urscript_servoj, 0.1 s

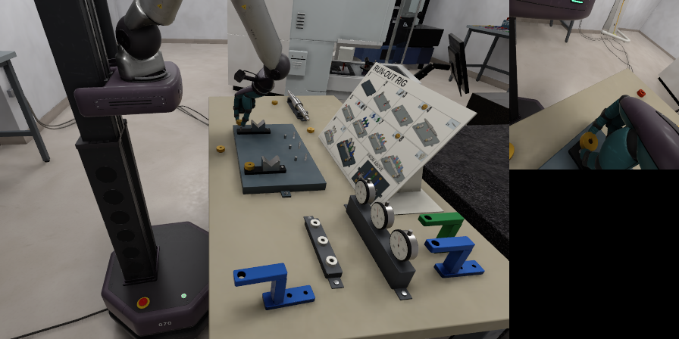R joints 40 49 31 113 4 53 -123, 326 -14 928, -16 -3 -99, -36 93 2, 12, tips 16 27 124, 16 63 126, 7 45 63, -10 43 56, -22 42 51. Torso joints 771. Base. Camera 171 -922 1331, 19 82 -55, 98 -20 4
servoj([0.7047, 0.8477, 0.5487, 1.9753, 0.0664, 0.9211, -2.1441])
rq_move(222)
set_thumb([0.016, 0.027, 0.124])
set_index([0.016, 0.063, 0.126])
set_middle([0.007, 0.045, 0.063])
set_ring([-0.010, 0.043, 0.056])
set_little([-0.022, 0.042, 0.051])
set_torso([0.771])
set_base([0.000, 0.000, 0.0000])

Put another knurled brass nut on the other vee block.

servoj([0.7185, 0.8516, 0.5486, 1.9739, 0.0635, 0.9197, -2.1599])
rq_move(255)
set_thumb([0.018, 0.045, 0.119])
set_index([0.018, 0.046, 0.120])
set_ring([-0.010, 0.042, 0.056])
set_little([-0.021, 0.041, 0.051])
set_base([0.000, 0.000, -0.0005])
